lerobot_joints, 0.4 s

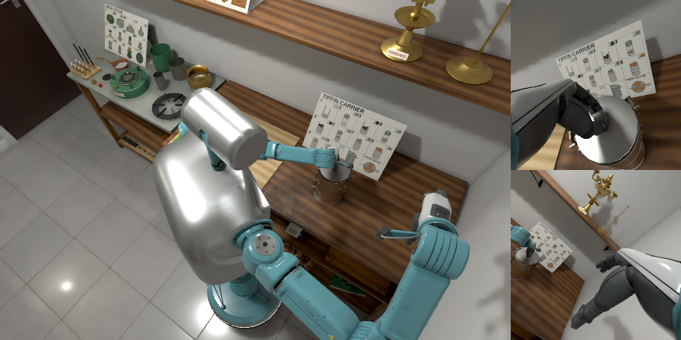R joints 82 74 -23 107 101 -94 6, 381 -360 634, 23 13 -97, 84 48 26, 96, tips 15 -12 123, 21 106 124, 4 106 125. L joints 42 0 -50 87 -10 -106 100, 522 57 223, 22 -15 -96, -59 -81 -1, 19, tips 15 -28 124, 20 -61 125, 5 -62 125. Torso joints 469. Base. Camera -64 -475 1296, 21 52 -83, 90 -44 -5
{"right_j1.pos": 82.5, "right_j2.pos": 74.4, "right_j3.pos": -23.0, "right_j4.pos": 106.7, "right_j5.pos": 101.4, "right_j6.pos": -93.8, "right_j7.pos": 6.4, "right_grip.pos": 100, "right_thumb_x.pos": 15.0, "right_thumb_y.pos": -12.0, "right_thumb_z.pos": 123.1, "right_index_x.pos": 21.2, "right_index_y.pos": 105.6, "right_index_z.pos": 124.3, "right_middle_x.pos": 4.1, "right_middle_y.pos": 106.3, "right_middle_z.pos": 125.3, "left_j1.pos": 41.6, "left_j2.pos": 0.5, "left_j3.pos": -50.0, "left_j4.pos": 86.6, "left_j5.pos": -10.0, "left_j6.pos": -105.8, "left_j7.pos": 100.0, "left_grip.pos": 19, "left_thumb_x.pos": 14.9, "left_thumb_y.pos": -27.9, "left_thumb_z.pos": 124.0, "left_index_x.pos": 20.4, "left_index_y.pos": -61.3, "left_index_z.pos": 125.3, "left_middle_x.pos": 4.6, "left_middle_y.pos": -61.7, "left_middle_z.pos": 125.4, "t1.pos": 468.8, "forward.pos": 0.0, "left.pos": 0.0, "turn_left.pos": 0.0}

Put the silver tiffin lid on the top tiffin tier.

{"right_j1.pos": 82.5, "right_j2.pos": 74.4, "right_j3.pos": -23.0, "right_j4.pos": 106.7, "right_j5.pos": 101.3, "right_j6.pos": -93.8, "right_j7.pos": 6.4, "right_grip.pos": 100, "right_thumb_x.pos": 15.0, "right_thumb_y.pos": -12.0, "right_thumb_z.pos": 123.1, "right_index_x.pos": 21.2, "right_index_y.pos": 105.6, "right_index_z.pos": 124.3, "right_middle_x.pos": 4.0, "right_middle_y.pos": 106.3, "right_middle_z.pos": 125.3, "left_j1.pos": 40.9, "left_j2.pos": 0.4, "left_j3.pos": -50.2, "left_j4.pos": 85.5, "left_j5.pos": -10.4, "left_j6.pos": -104.3, "left_j7.pos": 100.6, "left_grip.pos": 4, "left_thumb_x.pos": 17.8, "left_thumb_y.pos": -46.9, "left_thumb_z.pos": 118.0, "left_index_x.pos": 19.9, "left_index_y.pos": -49.0, "left_index_z.pos": 121.2, "left_middle_x.pos": 3.6, "left_middle_y.pos": -54.8, "left_middle_z.pos": 122.4, "t1.pos": 468.8, "forward.pos": -0.1, "left.pos": 0.0, "turn_left.pos": 0.0}
